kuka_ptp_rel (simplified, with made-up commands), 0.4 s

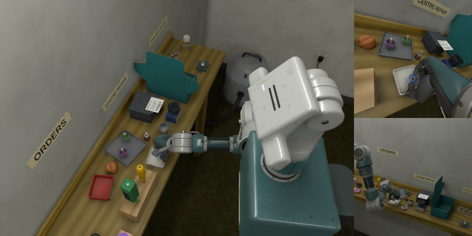R joints -23 21 4 110 -6 -60 69, 378 -322 39, 15 14 -98, 60 -80 -3, 14, tips 18 26 107, 17 66 108, 6 45 63, -10 43 56, -22 42 51. Torso joints 915. Base. Camera 221 311 1185, 8 -59 -81, -99 -12 0

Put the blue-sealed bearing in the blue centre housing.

PTP_REL {A1 -5.34, A2 11.62, A3 9.36, A4 0.26, A5 16.18, A6 3.51, A7 -4.98}
GRIP(0.0)
SET_thumb({thumb_x 1.7, thumb_y 3.9, thumb_z -1.6})
SET_index({index_x 1.4, index_y -4.2, index_z -1.9})
